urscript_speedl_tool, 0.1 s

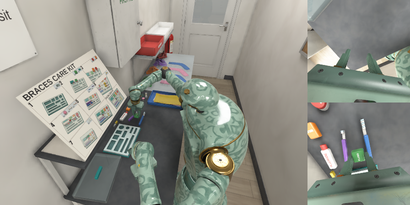R -129 830 946, 1 100 0, 96 -1 -29, 35. L -40 764 411, 1 100 2, 84 -2 53, 50. Base. Camera 887, 0 60 80, 100 0 0

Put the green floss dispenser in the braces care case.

speedl(in_tool([-0.180, -0.053, -0.001, 0.02, -0.03, -0.07]), a=5) # right
rq_move(179) # right
speedl(in_tool([0.000, 0.000, 0.000, 0.00, 0.00, 0.00]), a=5) # left
rq_move(139) # left
set_base([0.000, 0.000, 0.00])
